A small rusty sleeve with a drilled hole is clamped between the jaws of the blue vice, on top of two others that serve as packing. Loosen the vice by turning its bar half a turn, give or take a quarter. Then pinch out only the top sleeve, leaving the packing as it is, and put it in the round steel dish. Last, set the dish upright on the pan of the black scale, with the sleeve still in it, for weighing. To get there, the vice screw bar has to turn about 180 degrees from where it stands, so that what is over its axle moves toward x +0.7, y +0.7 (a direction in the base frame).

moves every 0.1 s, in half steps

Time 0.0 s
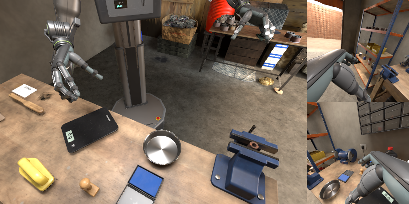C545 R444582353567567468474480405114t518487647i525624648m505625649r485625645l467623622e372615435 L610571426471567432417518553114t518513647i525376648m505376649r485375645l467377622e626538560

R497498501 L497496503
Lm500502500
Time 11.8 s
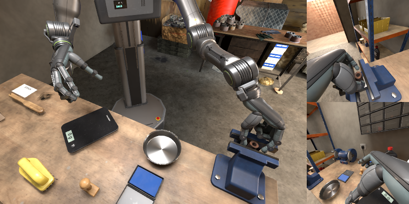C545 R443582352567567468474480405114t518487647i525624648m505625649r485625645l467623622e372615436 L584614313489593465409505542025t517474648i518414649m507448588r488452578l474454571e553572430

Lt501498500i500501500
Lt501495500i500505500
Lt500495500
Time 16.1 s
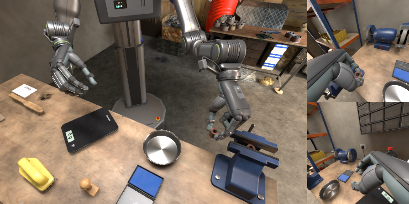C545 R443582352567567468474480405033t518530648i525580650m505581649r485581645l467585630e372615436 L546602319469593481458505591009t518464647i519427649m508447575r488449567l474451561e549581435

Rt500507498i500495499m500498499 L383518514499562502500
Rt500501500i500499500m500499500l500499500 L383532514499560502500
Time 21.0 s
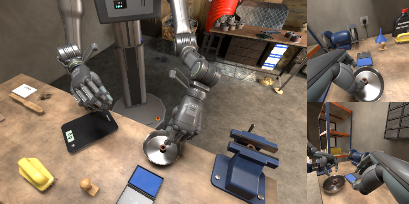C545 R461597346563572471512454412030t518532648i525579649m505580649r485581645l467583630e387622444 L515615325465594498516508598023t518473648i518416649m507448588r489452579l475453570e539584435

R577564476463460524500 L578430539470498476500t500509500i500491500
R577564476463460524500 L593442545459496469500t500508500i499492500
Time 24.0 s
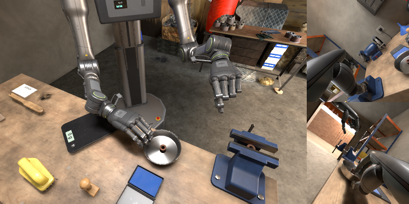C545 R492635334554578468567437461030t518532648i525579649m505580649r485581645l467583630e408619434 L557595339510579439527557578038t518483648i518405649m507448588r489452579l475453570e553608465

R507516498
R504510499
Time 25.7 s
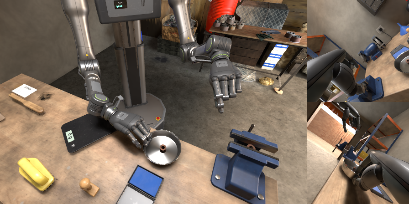C545 R494637333554578468567437461003t518543648i525564650m505564650r485574644l467564630e410618434 L557595340510579439527557578038t518483648i518405649m507448588r489452579l475453570e553608465

Rt500504500m500500499
Rt500505498i500496498m500496498l501497500
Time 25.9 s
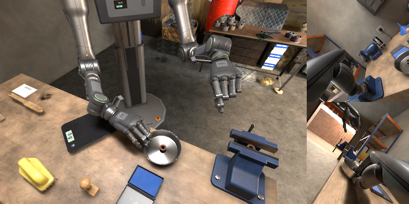C545 R493637333554578468567437461003t518545648i525565650m505566649r485574644l467564630e410618434 L557595340510579439527557578038t518483648i518405649m507448588r489452579l475453570e553608465

Rt501516494i499489496m500492498r500499500l501496500
Rt503526488i499483493m501489495r500497499
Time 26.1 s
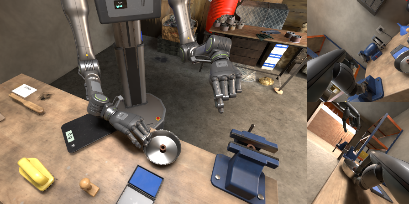C545 R494637333554578468567437461000t518546647i525563649m505564650r485573644l467561630e410618434 L557595339510579439527557578038t518483648i518405649m507448588r489452579l475453570e553608465

Rt503529487i499483493m501489495
Ri498483493m501489495r500497499
hold
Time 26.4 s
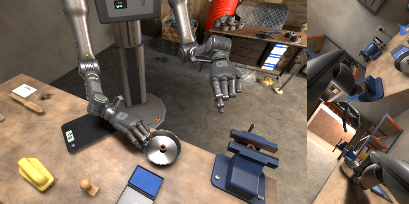C545 R493637333554578468567437461000t519547647i526563649m505564649r485573644l468560630e410618434 L557595339510579439527557578038t518483648i518405649m507448588r489452579l475453570e553608465

hold
hold
hold
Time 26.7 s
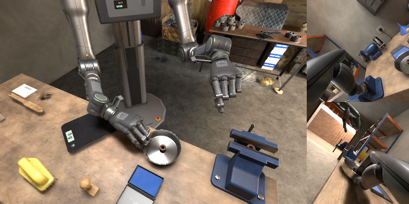C545 R493637333554578468567437461000t518547647i523562649m505563650r485572644l468560630e410618434 L557595339510579439527557578038t518483648i518405649m507448588r489452579l475453570e553608465

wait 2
R498496499
hold
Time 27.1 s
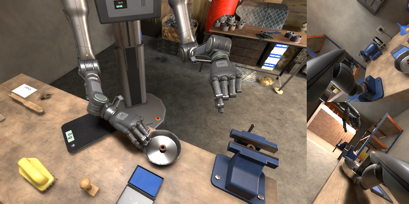C545 R493637333554578468567437461000t518547647i523562649m505563650r485572644l468560630e410618434 L557595340510579439527557578038t518483648i518405649m507448588r489452579l475453570e553608465

hold
hold
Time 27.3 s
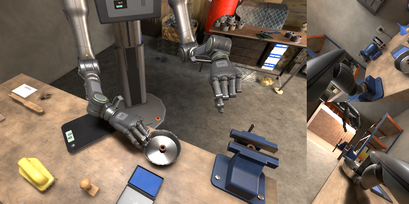C545 R493637333554578468567437461000t518547647i523562649m505563650r485572644l468560630e409618433 L557595339510579439527557578038t518483648i518405649m507448588r489452579l475453570e553608465

R499494502497500497500
R499492504495500494500
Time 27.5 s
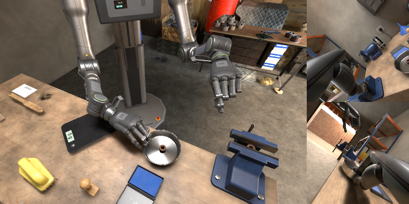C545 R493637333555577468567437461000t518547647i523562649m505563650r485572644l468560630e409618433 L557595339510579439527557578038t518483648i518405649m507448588r489452579l475453570e553608465

R497488503492500491500
R497482503490502491500
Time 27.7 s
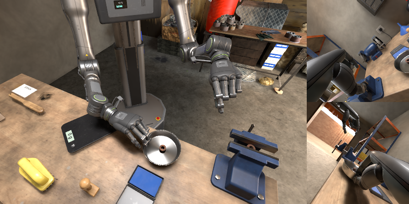C545 R493636333557575466565434463000t518547647i523563649m505563650r485572644l468560630e409618434 L557595339510579439527557578038t518483648i518405649m507448588r489452579l475453570e553608465

R496470505489502488500
R496460505487500488500
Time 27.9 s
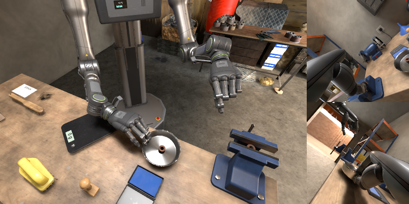C545 R493634333558573464563431464000t518547647i522564649m505563650r485572644l468560630e409619435 L557595339510579439527557578038t518483648i518405649m507448588r489452579l475453570e553608465

R494446506489500488500i501481492
R489436507492500491500
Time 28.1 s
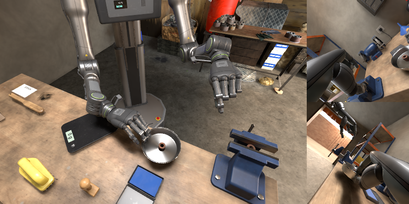C545 R493631333560570462562429467000t518547647i523564650m505563650r485572644l468560630e408619436 L557595339510579439527557578038t518483648i518405649m507448588r489452579l475453570e553608465

R477438512
R463446518
